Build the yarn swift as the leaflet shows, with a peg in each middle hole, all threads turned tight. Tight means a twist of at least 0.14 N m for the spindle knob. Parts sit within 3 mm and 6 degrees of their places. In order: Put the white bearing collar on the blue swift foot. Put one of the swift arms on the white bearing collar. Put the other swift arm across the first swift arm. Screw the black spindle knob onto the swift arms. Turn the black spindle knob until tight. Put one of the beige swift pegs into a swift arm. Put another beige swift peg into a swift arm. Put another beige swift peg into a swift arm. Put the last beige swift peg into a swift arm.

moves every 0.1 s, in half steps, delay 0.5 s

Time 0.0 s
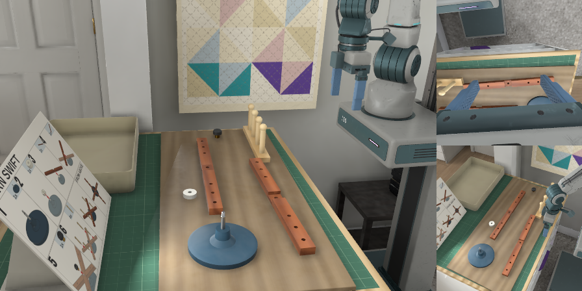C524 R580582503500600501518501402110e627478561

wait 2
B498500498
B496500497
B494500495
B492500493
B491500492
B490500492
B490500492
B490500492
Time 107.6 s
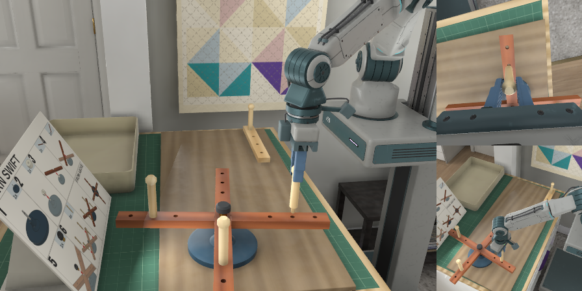C524 R543607450499600500501500400023e608512498

R499502502500500500496
R501506503498500499509
R502510501
R500510500
R500512500
R500512500
R502510501
R502510501
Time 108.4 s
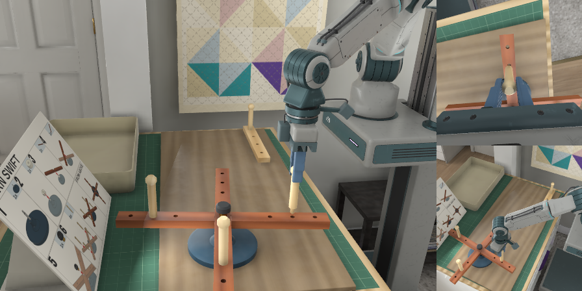C524 R543608451500600499501499400023e608512499

R500512500
R500512500
R500508500
hold
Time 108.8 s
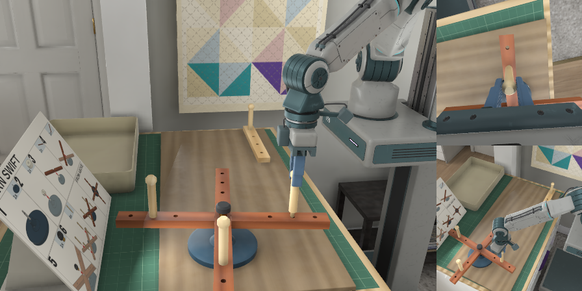C524 R543610451500600499501499400024e607513498

hold
hold
R499500502500500500523
hold
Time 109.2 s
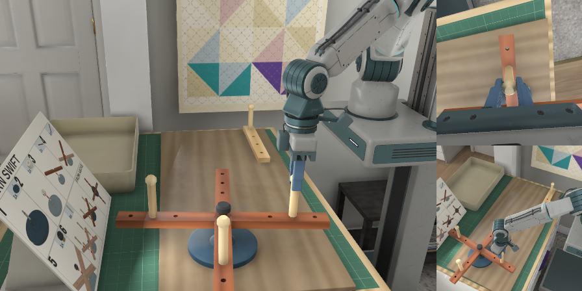C524 R543613450500600499501499400024e607514497

hold
hold
R500486500
R500464500
R500450517500498500500
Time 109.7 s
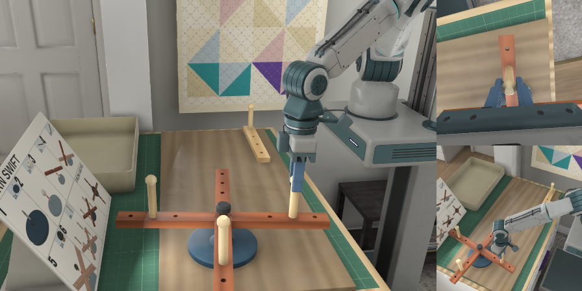C524 R543613450500600499501499400024e607514497

R497450547500492500500e512460532
R494464576500490500500e511452541
R492486596500490500500e503452548
R493502606500490500500e496454548
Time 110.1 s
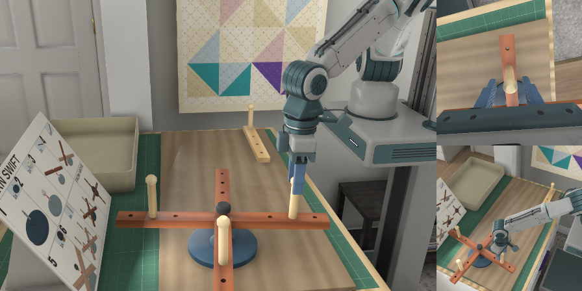C524 R543612451500600499501499400047e607514497

R492508608500488500500e493460549
R492508608502488501500
R491510610503488499500
R492508608503488499500
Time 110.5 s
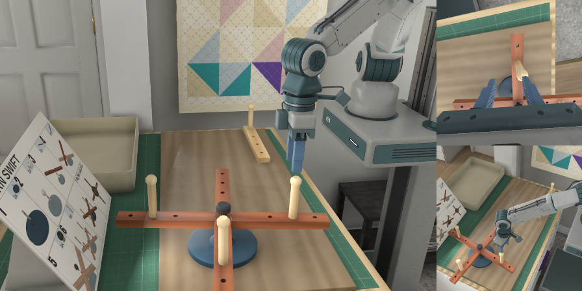C524 R543603460500600499506499400047e609506504

R492508608500488500500
R493510609500486500500
R493510609502486501500e484480542
R492510608502488501500e486482539
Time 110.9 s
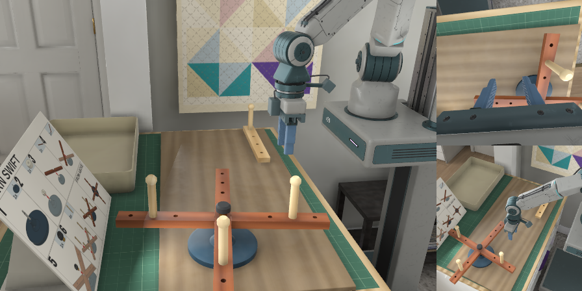C524 R541604483500600499514499401047e607497515

R492508608502488501500
R492508608502488501500
R492510608501488498500
R492510608501488498500
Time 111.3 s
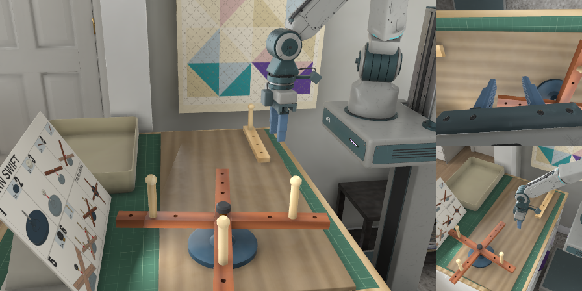C524 R540606506500600499524498403047e603490527

R492510608502488501500
R493510609502488501500e475498534
R493510609502488501500
R492510608502486501500
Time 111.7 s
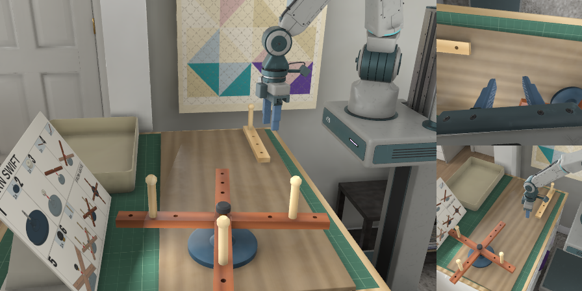C524 R538608530500600499533499406047e599486536

R492510608501486498500
R493510609501488498500
R492510608502488501500
R493508609502488501500e461510539
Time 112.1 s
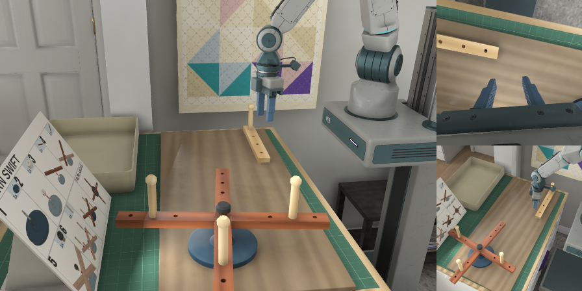C524 R537611553500600499542499409047e593485545

R493508609502486501500e459514540
R493510606500488500500
R493512606500490500500
R495516608503488499500
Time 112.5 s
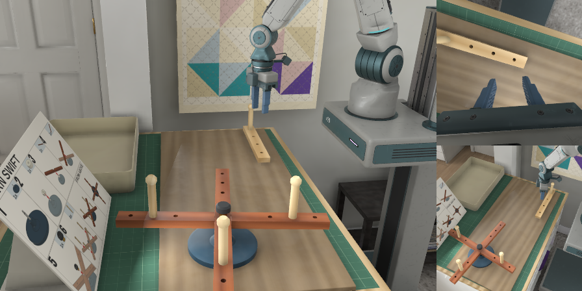C524 R535613576501600499551499414047e585486554

R494524605503486499500
R495538579502488501500
R497556539
R499556509
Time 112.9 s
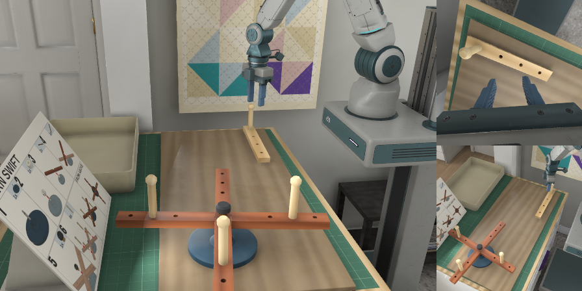C524 R534615600500600499559499419047e577489564

R501542498e473524508
R501524498e484514502
hold
hold
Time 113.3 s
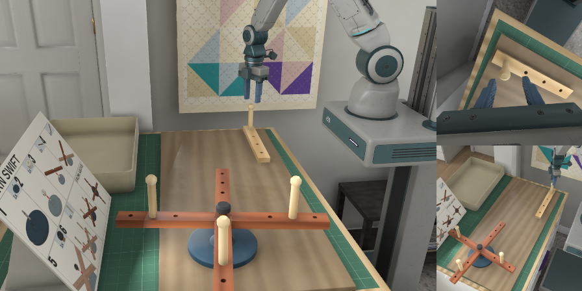C524 R533620621500600500566499425047e567494577

hold
hold
hold
hold
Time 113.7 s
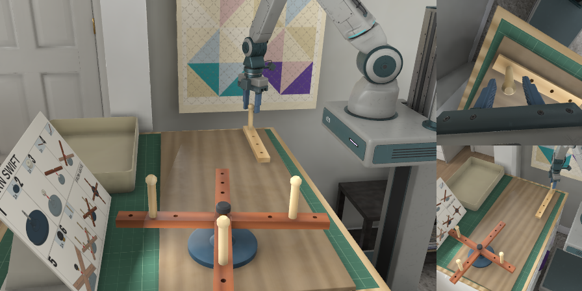C524 R532630622500600500566500425047e561499580

R501500498
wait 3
R500500500500500500475
hold
hold
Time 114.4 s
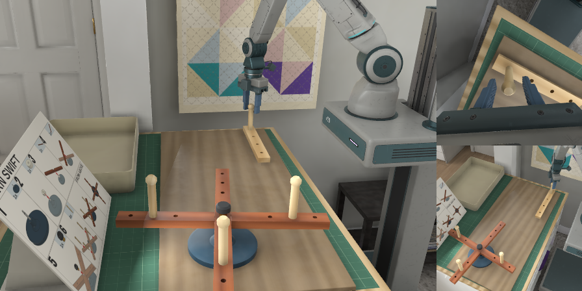C524 R533630622500600500566500425047e562499580

hold
R500488500
R500466500
R501456496500492500500
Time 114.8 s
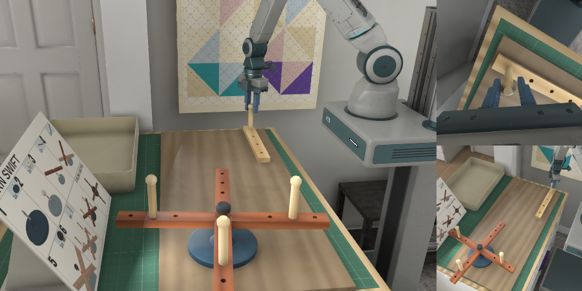C524 R533630621500600500566500425023e562499580

R497464486500478500500
R491474463500474500500
R484476428500478500500
R479478403500484500500
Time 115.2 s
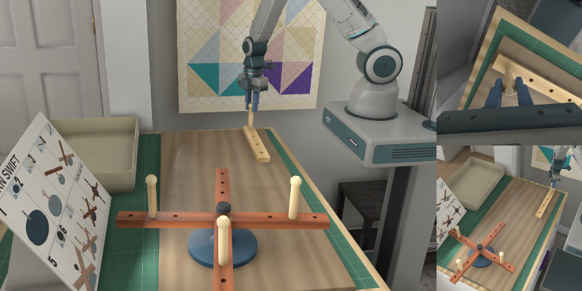C524 R533628622500600500566500425023e562499580

R479482396500486500500
R479486396498486499500e521490444
R477488395498486499500e517494446
R478488393500484500500e518494452
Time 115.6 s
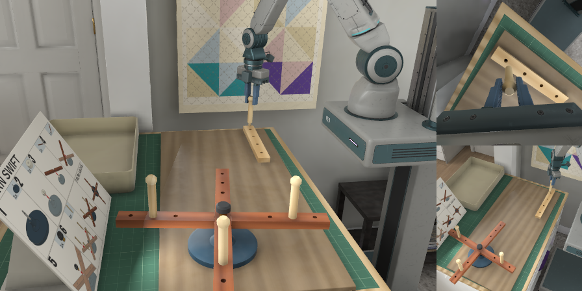C524 R532621618500600500575500434023e568494576

R479486396500484500500e519494455
R479486396497484501500e516498458
R477488395497484501500
R479488396500484500500
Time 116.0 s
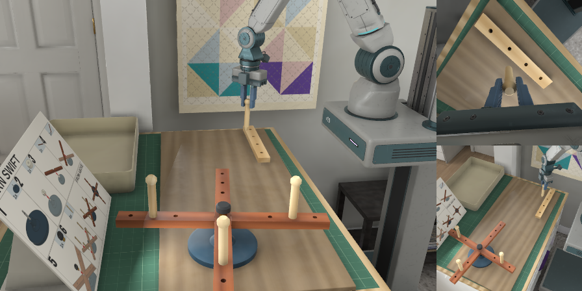C524 R527617594500600500583500444023e573491565

R479486396500484500500
R479486396500484500500
R479488396500484500500
R479488396497484501500
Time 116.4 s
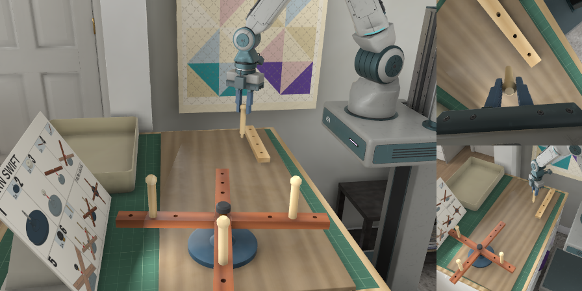C524 R522614571500600499589500454023e577490555

R479488396497484501500e502516458
R479488396500484500500
R477488395500484500500
R479486396499484502500
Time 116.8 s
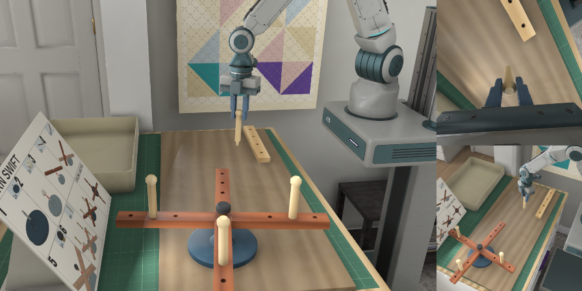C524 R517611548500600500594500466023e580491546

R479486399499484502500
R479488396498486499500
R479492396498486499500
R481496407499486502500e489534456
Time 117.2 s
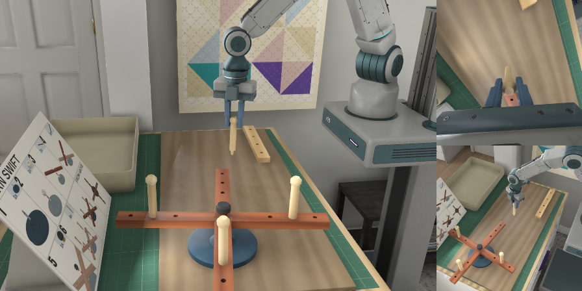C524 R513609529500600500597500475023e580494537

R486502425499486502500
R491508450500486500500
R493508478500488500500
R498504496497492501500
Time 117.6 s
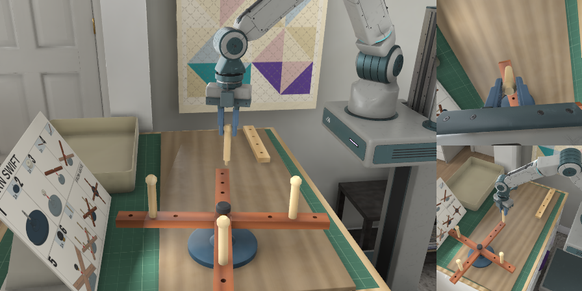C524 R508606503500600499599500488023e578499529

hold
hold
hold
R500500500500500500496
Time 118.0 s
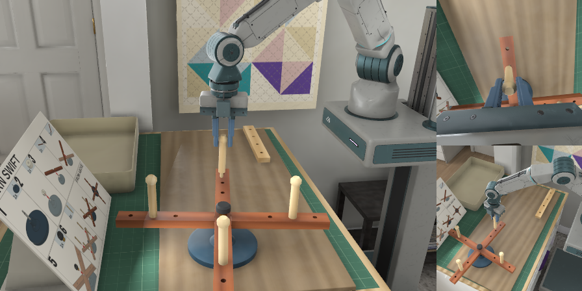C524 R505607489500600500600500499023e576506521

R502504501501500498509
R503508499502500497500
R501512498502500497500
R501512498
R502512501
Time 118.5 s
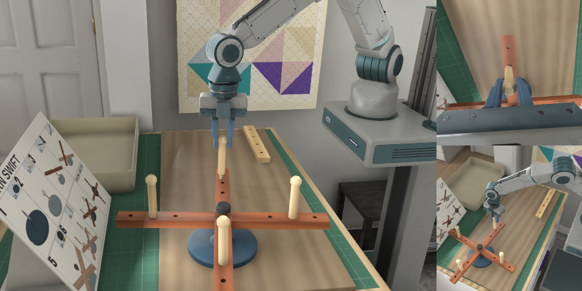C524 R505607489500600499600500501023e575506521

R502510501
R500510500
R500510500
R500512500
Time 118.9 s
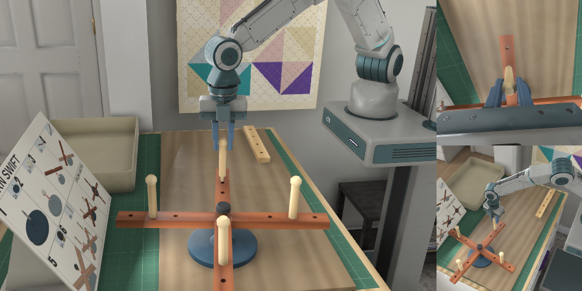C524 R505609489502600500600498501023e574508520

R500512500
R500510500
R500506500
hold
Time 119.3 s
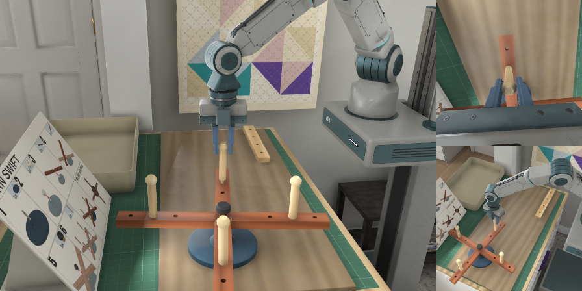C524 R505611489502600500600498501023e573509520

hold
hold
R500500500501500498537
hold
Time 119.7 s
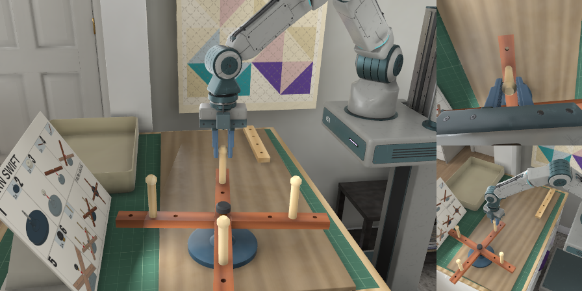C524 R505614489502600500600498501023e573510520

R500500500500500500500
hold
R502488501
R500470500
R501448503
R507426507
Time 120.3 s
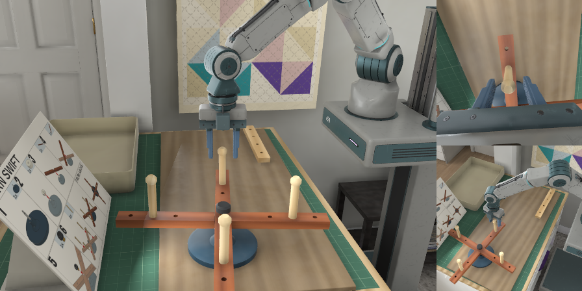C524 R505614488502600500600498501061e572510519

R520418514
R536422525e549450528
R544438532500500500500
R543454529
